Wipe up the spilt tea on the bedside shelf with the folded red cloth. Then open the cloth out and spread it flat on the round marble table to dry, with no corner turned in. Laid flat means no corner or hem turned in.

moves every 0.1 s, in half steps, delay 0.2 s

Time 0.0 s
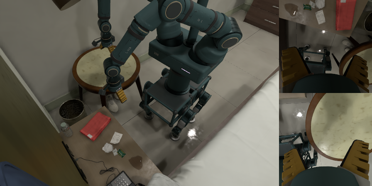C550 R449681488500600500427500568087e468550493 L471679395500600500427500568087e526568410

hold
R500506500 L500506500
R500518500e500518500 L500518500e500518500
R500528500e502528500 L500528500e500528500
R500528500e504528502 L500528500e502528500
L500512500
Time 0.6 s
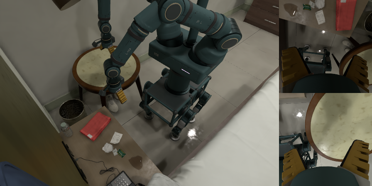C550 R449684489500600500427500568087e468552493 L471682395500600500427500568087e525569410

hold
hold
hold
R500502500
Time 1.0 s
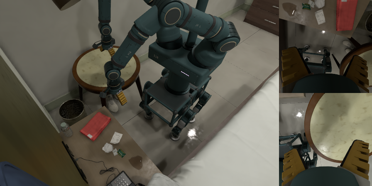C550 R449686489500600500427500568087e468555493 L471684395500600500427500568087e526573410

R500502498500500500460
R497508488498500502460 L511498493
R494516474496498502460 L527496484
R488532451492496505500 L552494468
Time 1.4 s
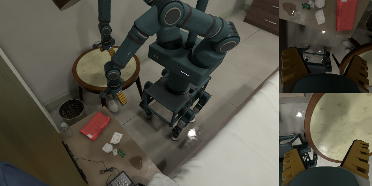C550 R449687488500600500427500568087e468555493 L471684395500600500427500568087e526573410

R482546431491496509464 L573492456
R479554417489496511500 L586490449
R477558410487494511500 L594488444
R477558410485494511500 L596488444
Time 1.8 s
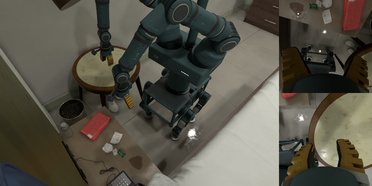C550 R446694477495600494425500567047e464561488 L483683388500600500427500568087e530568405

R477558410485494511500 L596490444
R477558410485494511500 L594490446
R477558410487494511500 L596490444
R477558410487494511500 L596488444
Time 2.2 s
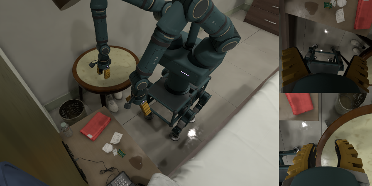C550 R441707457488598484423501563043e458574478 L503681376500600500427500568087e541560396

R477558410485494511500 L594488444
R477558412485494511500 L594488444
R475558412487496509500 L594490444
R477558410487494511500 L596490444
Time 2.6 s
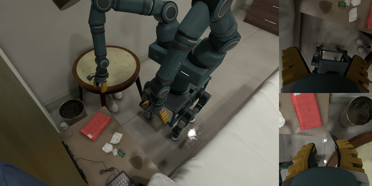C550 R436720438482595473420501560043e454589468 L524678364500600500427500568087e554555387

R477558412485494511500 L594490444
R477558410485494511500 L596488444
R475558412487496511500 L596488444
R477556414487494511500 L598490444
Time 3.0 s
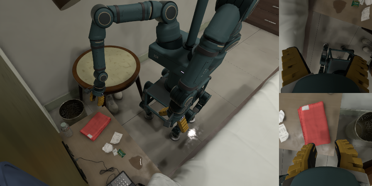C550 R431732419476590463417501556043e454605460 L544676352500600500427500568087e569551379

R479552419487494509500 L596490444
R483540439491496509500 L596488444
R487526461495498506500 L594488444
R492512481 L590490447
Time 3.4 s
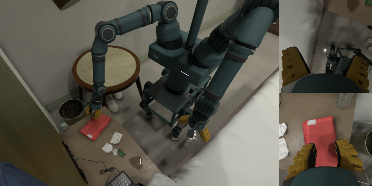C550 R427744401472585454415501553043e457623455 L564673340500600500427500568087e585550374

R498506496498500500500 L584490451
L565492461
L544496474
L521498486
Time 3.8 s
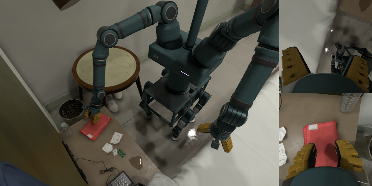C550 R426746398471583453415500552043e458630453 L583671330500600500427500568087e599550371

hold
hold
hold
R500506498
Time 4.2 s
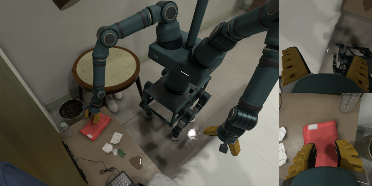C550 R426746398471583453415500552043e458630453 L587671327500600500427500568087e602551370

R500516498
R500532500498500502500
R500544502
R500544500
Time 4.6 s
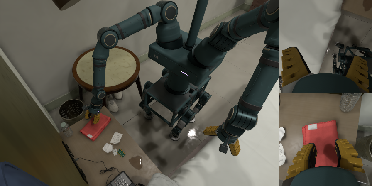C550 R426748397471583452415500552043e459631453 L587671327500600500427500568087e602551370

R500540500498500500500
R500532500
R500526502
R500516500
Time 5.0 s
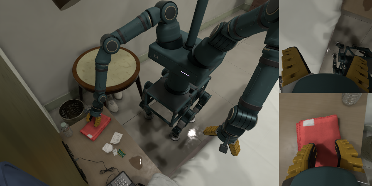C550 R426757397470582451415500552043e460642455 L587671327500600500427500568087e602551370

R500512500
R500506500500500500497
hold
hold
